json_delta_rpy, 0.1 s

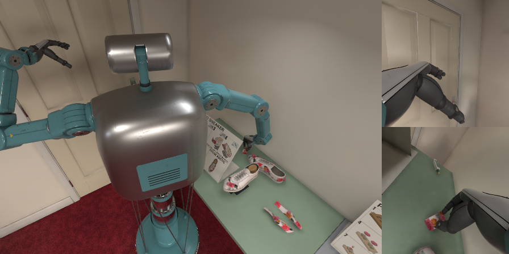R 154 -631 36, 4 5 -100, 99 -13 3, 12, tips 15 28 124, 16 66 125, 6 44 74. L 397 275 689, 28 -76 -59, -91 -2 -41, 96, tips 15 12 123, 21 -106 124, 4 -106 125. Base. Camera -606 71 1038, 71 -27 -65, -34 -94 2

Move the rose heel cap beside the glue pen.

{"right": {"grip": 0.08, "thumb": {"thumb_x": 0.1, "thumb_y": 2.5, "thumb_z": 0.0}, "index": {"index_x": 0.1, "index_y": -2.3, "index_z": 0.0}}}
